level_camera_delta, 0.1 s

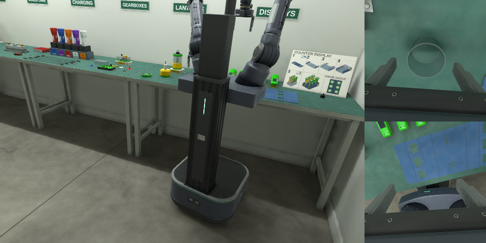R 408 83 1677, 0 100 0, 85 0 -52, 110. L 126 398 1897, 0 100 0, 93 0 -38, 102. Base. Camera 1266, 2 43 90, 100 -5 0

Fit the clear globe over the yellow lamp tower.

R500500500500500500500 L501523500500500500500 B500500500
